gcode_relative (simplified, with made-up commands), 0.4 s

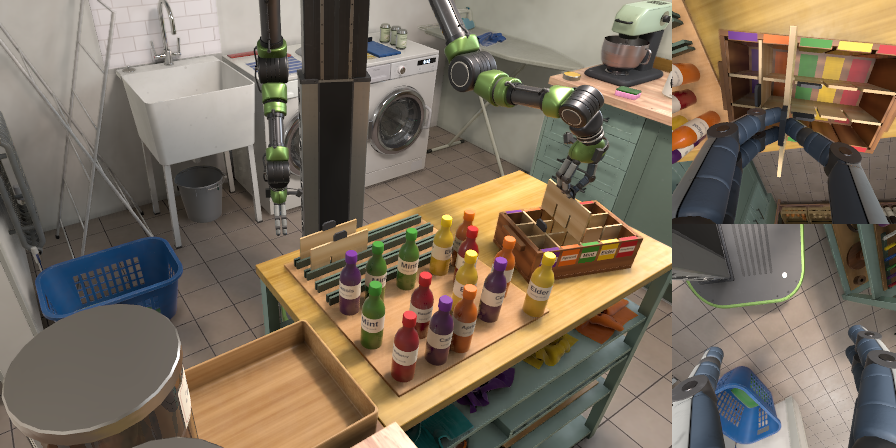R 99 -224 696, 9 0 -100, 100 -1 9, 126, tips 0 -75 146, 12 74 147, -12 74 147. L 624 508 1072, 1 -12 -99, -7 99 -12, 0, tips 0 8 144, 12 -9 146, -12 -8 146. Base. Camera 1658 -284 1731, -82 14 -56, 16 99 1

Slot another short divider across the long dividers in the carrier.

T2 G91 G1 X0.8 Y-0.5 Z-12.9 A0.0 B0.1 C-0.2 S0.4
